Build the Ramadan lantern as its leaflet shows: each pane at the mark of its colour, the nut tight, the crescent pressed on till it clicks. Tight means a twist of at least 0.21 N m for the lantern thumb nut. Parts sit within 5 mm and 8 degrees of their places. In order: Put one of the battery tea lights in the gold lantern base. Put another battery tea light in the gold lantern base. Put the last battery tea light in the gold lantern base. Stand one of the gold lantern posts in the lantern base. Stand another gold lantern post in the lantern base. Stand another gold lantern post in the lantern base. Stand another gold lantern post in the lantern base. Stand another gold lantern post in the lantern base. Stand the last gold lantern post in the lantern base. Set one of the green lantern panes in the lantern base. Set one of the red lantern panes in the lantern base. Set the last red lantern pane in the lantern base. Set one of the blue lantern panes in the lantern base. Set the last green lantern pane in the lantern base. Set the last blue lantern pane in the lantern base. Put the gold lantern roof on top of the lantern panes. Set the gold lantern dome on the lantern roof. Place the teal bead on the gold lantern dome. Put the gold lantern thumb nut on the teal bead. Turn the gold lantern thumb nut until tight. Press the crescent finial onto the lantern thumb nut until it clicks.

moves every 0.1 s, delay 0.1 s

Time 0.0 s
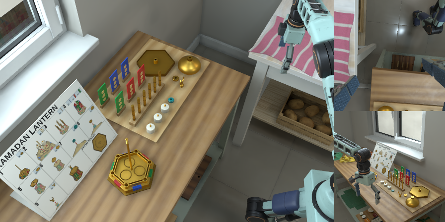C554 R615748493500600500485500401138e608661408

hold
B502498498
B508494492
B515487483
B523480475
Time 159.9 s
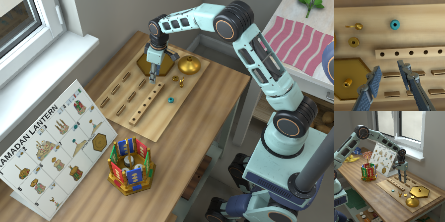C554 R489785508490599502469499405042e549671455

R501511556501510502500
R499511553502509502500
R498510549502509502500
R497507538501507502500
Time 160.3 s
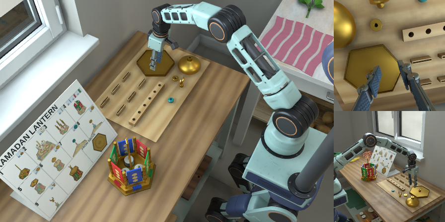C554 R489789531489599505456499410042e547686467

R498504527501505501500
R498502515501503501500
R498501505
R499500501501501500500
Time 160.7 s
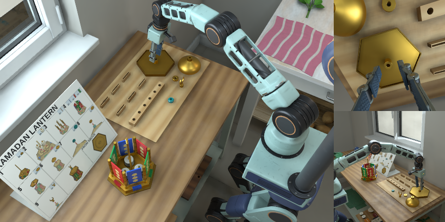C554 R489791541488599506450499413042e547693471

hold
hold
R500506500
R501513501
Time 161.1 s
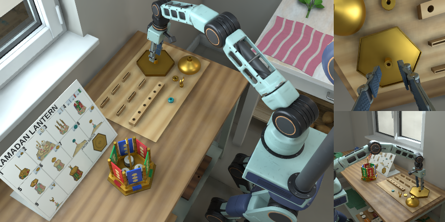C554 R488791541488599507450500414042e546693471

R501516501
R500513501500500500460
R500509500500500500460
R500504500500500500460
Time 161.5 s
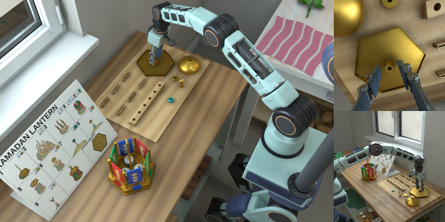C554 R488797541488599507450500414036e546696472

hold
hold
hold
hold
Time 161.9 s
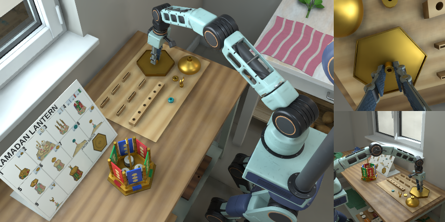C554 R488798541488599507450500414022e546696472

R500490500
R500479498
R498469492501499501500
R495466482500498500500
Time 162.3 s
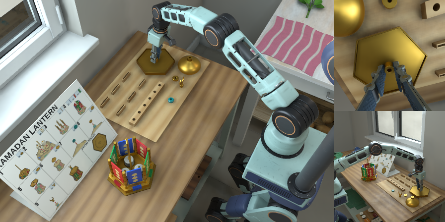C554 R489792541488599507450500414022e547691470

R492467469500498500500
R490471459500497500500
R489474453500496500500
R489475452499496499500
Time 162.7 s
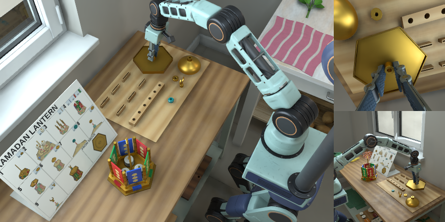C554 R485779526487599507453500412022e548675459

R489476450499496499500
R488477451499496499500
R488477451500496500500
R488477451499496500500
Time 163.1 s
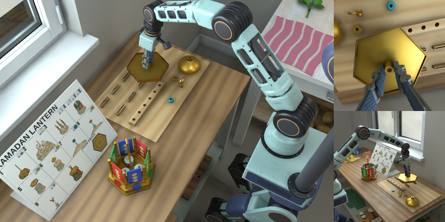C554 R480769505487599506458500409022e549664446

R489476450499496500500
R489477451499497499500
R488477451500497499500
R488477452500496500500
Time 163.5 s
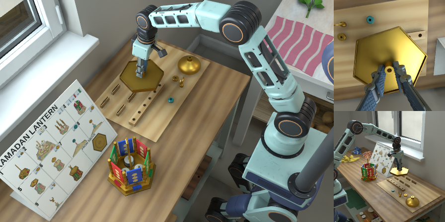C554 R475760484487599505463500407022e552656434

R488476451499496500500
R489477451499496500500e506490476
R489478451500496500500
R488477451500496500500
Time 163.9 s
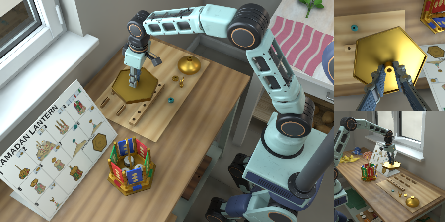C554 R470750463487599505469500405022e555651424

R489477451499496500500
R488477451499496500500
R488477452500496500500
R489478451500496500500
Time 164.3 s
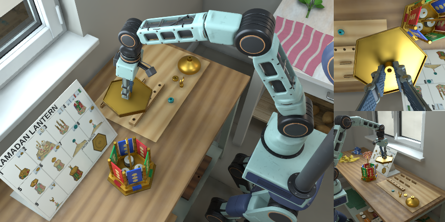C554 R466740442486599504474500403022e557649416

R490482455500497500500
R491487461499497500500
R493495473
R496502484
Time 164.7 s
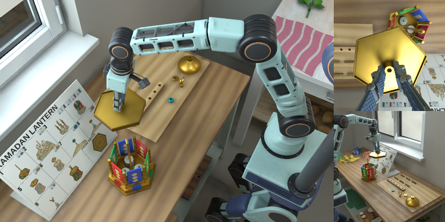C554 R462734425487599503478500402022e557649412

R499503494500499500500
hold
hold
hold
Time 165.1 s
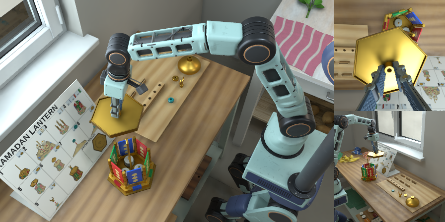C554 R461734421487599503480500402022e556650411

hold
R504499490
R509499479
R514499465
R517499458
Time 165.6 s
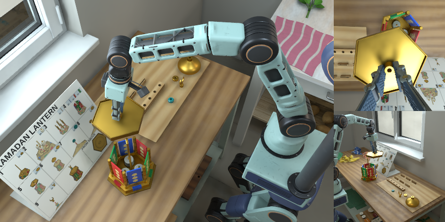C554 R463735415486599503479500402022e560647408

R516501462
R512503471
R506507485
R502510494
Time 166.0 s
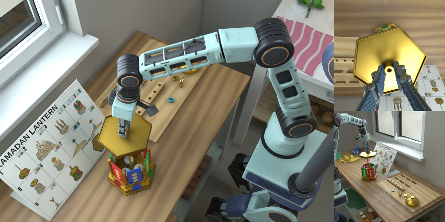C554 R469736400486599503480500402022e563645405

R500509500
R500506501500501500500
R501504500
R500504500
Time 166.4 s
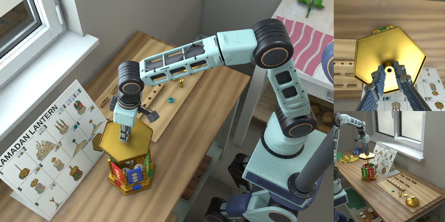C554 R469739400486599503479500402022e563646405

R500502500
hold
hold
R500499500
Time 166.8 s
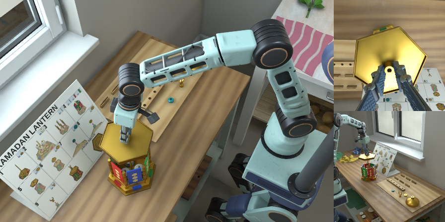C554 R469740400486599503479500402022e562646404

hold
R500502500
R500508500
R500512500
R501513500
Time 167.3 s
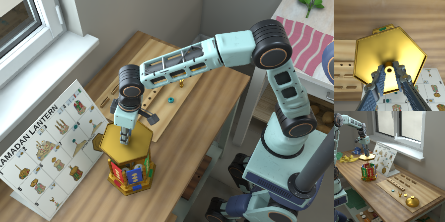C554 R469743400486599503479500402022e562646404

R501511500
R500508500
R500505500
hold
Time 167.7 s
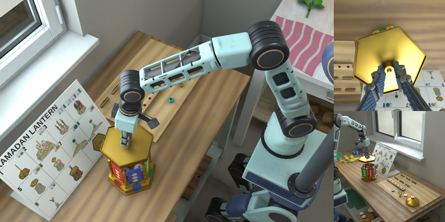C554 R469748400486599503479500402021e560647404

hold
R500499500
hold
R500505500
R501514500
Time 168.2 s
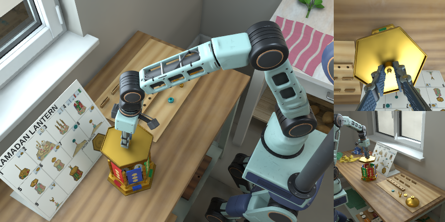C554 R469748400486599503479500402022e560647404

R500524500
R500531500
R500531500
R500525500
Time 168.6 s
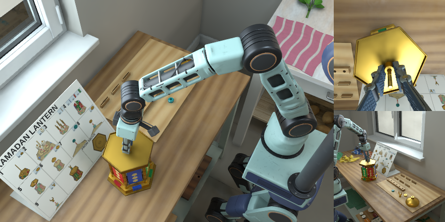C554 R469761400487599503479500402022e555650404

R501516500
R501509500
R500505500
hold
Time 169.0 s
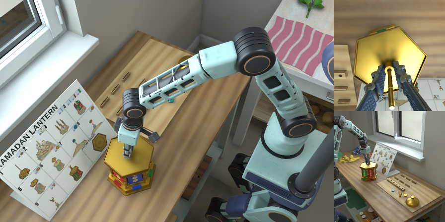C554 R469766400486599503479500402022e554651404

hold
R500503500500500500515
hold
hold
hold
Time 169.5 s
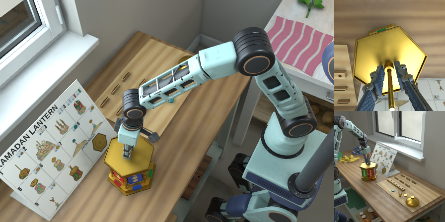C554 R469767400486599503479500402037e553652404

R501495500
R500487500
R506483499
R517486496
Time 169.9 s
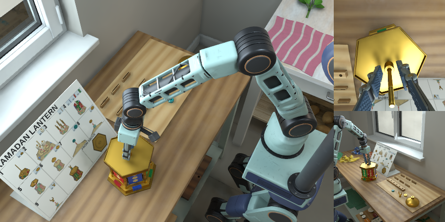C554 R470763400486599503479500402037e556650404

R528491497
R537494502
R538498516500502499508
R533502534500503498500
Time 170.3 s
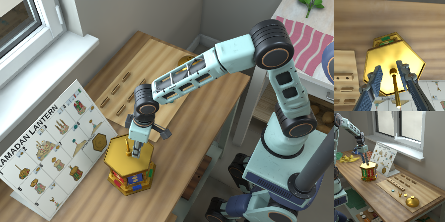C554 R480760399486599503479500402037e565645404

R526506547499503498500
R522508552499503498500
R518508554500503498500
R516508554500504498500
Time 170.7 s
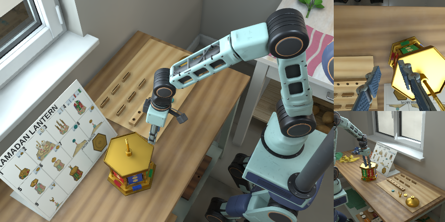C554 R494762420488599503474499403045e572642411

R516509555500504498500
R517509554500504498500
R516508554500503498500
R516508554500503498500
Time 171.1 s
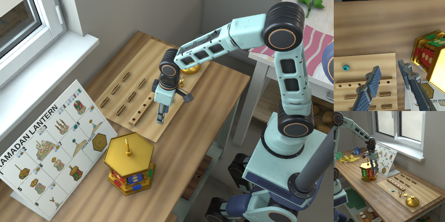C554 R501766443491600502469499405045e571643418

R516508554500504498500
R516509554500504498500e489507517
R516508554501503499500
R516509553501503499500
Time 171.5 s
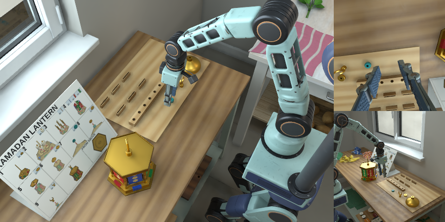C554 R506769464493600502464499407045e568645424

R517509554500504499500
R516508555500504498500
R515508554500503498500
R516508553500503499500
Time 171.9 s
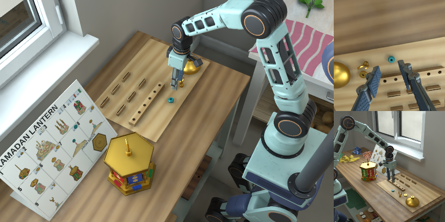C554 R514773490496600501459500409045e563651439

R516509553500504499500
R516509554500504499500
R515509553500503499500
R516509554500503499500
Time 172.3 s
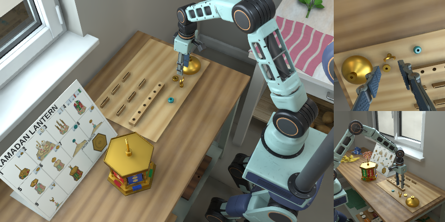C554 R521777513498600500455499411045e560660453

R515510550500503499500
R514511545501503499500
R510512534501503500500
R506512520
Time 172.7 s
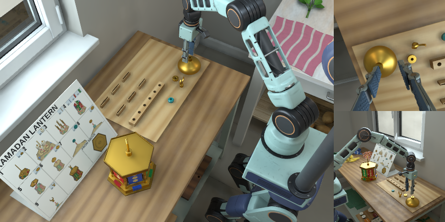C554 R527781534500600500451500413045e560671466

R502509509
R500504503501500500500
hold
R500500500
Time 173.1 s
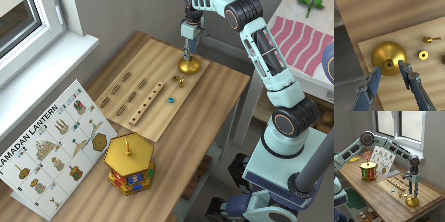C554 R528784538500600500450500414045e560673468

hold
R500503500
R500508499
R500511499
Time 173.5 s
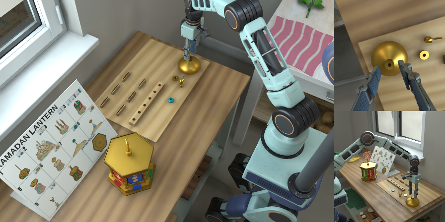C554 R528786538500600500450500414045e560674468

R501512499
R501509499500500500460
R500506499500500500460
R500502500500500500460
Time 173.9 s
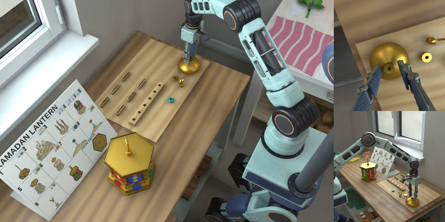C554 R528790538500600500450500413033e559675469

R500501500500500500467
hold
hold
hold
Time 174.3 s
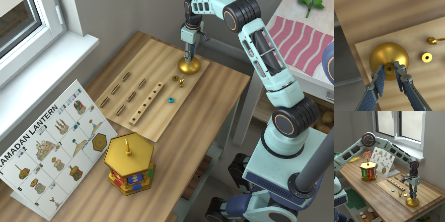C554 R528790538500600500450500413024e559675469

hold
R500489499
R499478497
R496469489
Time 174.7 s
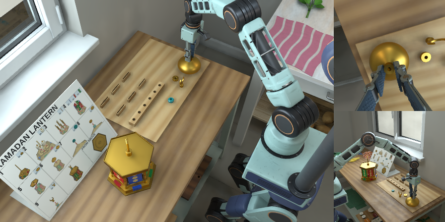C554 R528785537500600500450500414023e560673467

R492467479e499478477
R487468468
R483472459
R481475455
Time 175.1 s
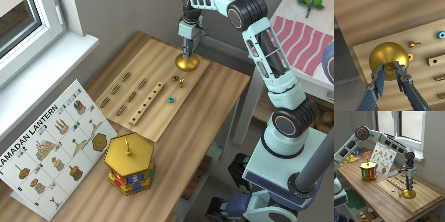C554 R523772524499600501450500414023e560662455

R481477453
R481478453499500499500
R481479453
R480478452
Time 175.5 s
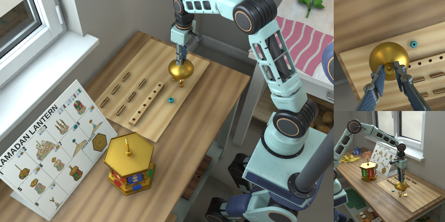C554 R515763504500600501450500414023e562653441

R481478453
R480478452
R480479453
R480479452
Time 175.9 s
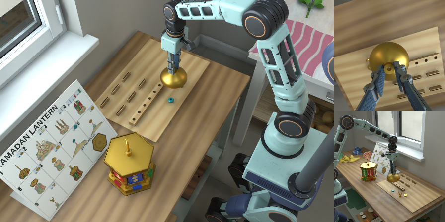C554 R508755486500600501450501414023e565648432

R481478453
R480478453
R480479453
R480479453
